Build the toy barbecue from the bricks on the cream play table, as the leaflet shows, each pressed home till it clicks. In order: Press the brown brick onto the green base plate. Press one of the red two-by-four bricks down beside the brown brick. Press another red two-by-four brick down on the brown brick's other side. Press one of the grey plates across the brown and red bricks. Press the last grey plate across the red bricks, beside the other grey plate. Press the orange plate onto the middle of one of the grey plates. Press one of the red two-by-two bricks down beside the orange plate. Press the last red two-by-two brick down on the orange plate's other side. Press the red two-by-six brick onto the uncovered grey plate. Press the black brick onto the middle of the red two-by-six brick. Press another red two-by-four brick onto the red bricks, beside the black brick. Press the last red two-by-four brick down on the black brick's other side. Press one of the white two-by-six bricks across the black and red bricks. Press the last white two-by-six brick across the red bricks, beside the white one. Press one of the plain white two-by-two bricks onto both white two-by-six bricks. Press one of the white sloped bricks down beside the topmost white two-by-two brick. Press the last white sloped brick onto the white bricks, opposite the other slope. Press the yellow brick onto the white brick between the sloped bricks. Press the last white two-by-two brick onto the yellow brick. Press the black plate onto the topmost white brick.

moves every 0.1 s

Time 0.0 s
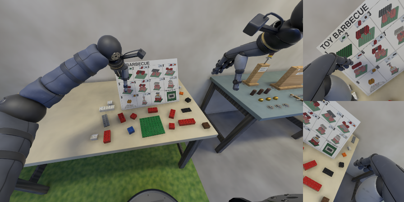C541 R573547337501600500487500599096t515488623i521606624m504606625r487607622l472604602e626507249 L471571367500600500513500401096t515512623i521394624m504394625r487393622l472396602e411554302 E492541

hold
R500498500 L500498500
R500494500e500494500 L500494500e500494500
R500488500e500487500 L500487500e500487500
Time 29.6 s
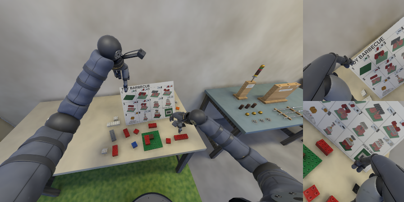C541 R544640349500600500465500594082t515498624i524595625m506595625r490540566l478539559e611611274 L471572367500600500513500401096t515512623i523394624m506394625r490460566l479461559e426576305 E492541

L492518498500498499500
L487527496500497499500
L484535493500497499500
L482542489500496499500e485536479
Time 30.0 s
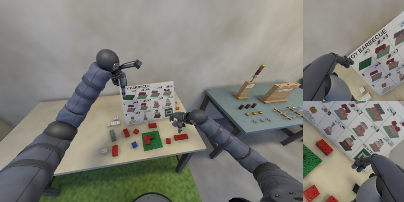C541 R544640349500600500465500594082t515498624i524595625m506595625r490540566l478539559e611611274 L466583365501600500517500401096t515512623i523394624m506394625r490460566l479461559e421585300 E492541

L480547485500496499500e484540474
Re502497501 L479551480500496499500
L479552475500496500500
L480552469500496500500e480536458
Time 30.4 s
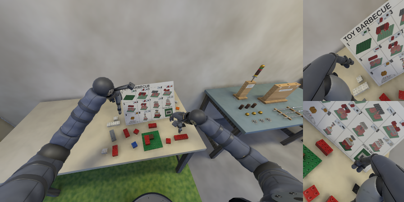C541 R544640349500600500465500594082t515498624i524595625m506595625r490540566l478539559e612610274 L457605356502600501523500403096t515512623i523394624m506394625r490460566l479461559e413601287 E492541

L481549465500497501500e481534455
L483545462500498501500e481528453
L486540460499498501500e482522454
L489534460e484516456
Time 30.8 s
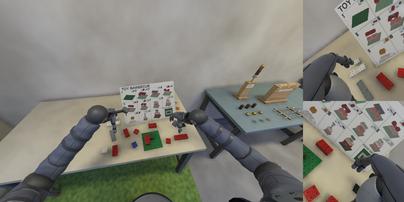C541 R544640349500600500465500594082t515498624i524595625m506595625r490540566l478539559e612610274 L450625340501600501527500404096t515512623i523394624m506394625r490460566l479461559e404614266 E492541

L492527462e486511459
L494522466500500501500
L496516471
L497512477499501501500
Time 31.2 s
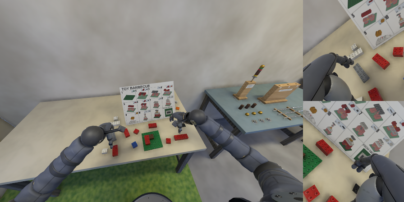C541 R544640349500600500465500594082t515498624i524595625m506595625r490540566l478539559e612611274 L447635325500600501527501404096t515512623i523394624m506394625r490460566l479461559e398618250 E492541

L498508485
L499504492
L500501497
hold
